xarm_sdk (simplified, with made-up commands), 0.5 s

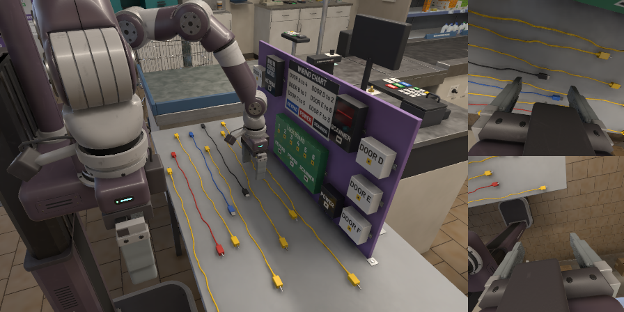R 89 -450 1231, 0 0 -100, 0 -100 0, 94. L 462 -17 963, 0 0 -100, 0 -100 0, 94. Base. Camera 107 -747 1537, 31 78 -55, 93 -37 0
right.set_servo_cartesian([89.1, -450.0, 1231.1, -179.9, 0.0, 0.0])
right.set_gripper_position(850)
left.set_servo_cartesian([461.5, -17.4, 963.3, -179.9, 0.1, 0.0])
left.set_gripper_position(850)
base.move(0.0, 0.0, 0.0)

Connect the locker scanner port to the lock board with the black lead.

right.set_servo_cartesian([89.5, -450.5, 1177.3, -179.9, 0.0, 0.0])
left.set_servo_cartesian([461.3, -17.7, 909.3, -179.8, 0.1, 0.0])
base.move(-0.1, 0.2, 0.0)
